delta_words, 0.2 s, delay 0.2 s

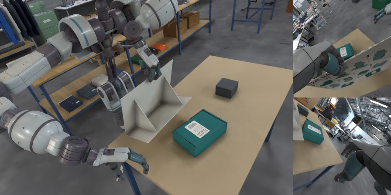R -171 681 425, 36 92 -14, 93 -35 7, 86, tips 21 5 154, 30 111 155, 5 111 155. L -70 518 857, -11 99 11, -75 -15 64, 0, tips 21 -49 153, 29 -67 154, 5 -68 153. Base. Camera 1673, -10 60 80, 99 17 0

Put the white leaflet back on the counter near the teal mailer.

R down 1 close 1t500501500i500500500m500500500 L down 37 near 1 tipaway 0t502479491i500514494m501506497 B500500500
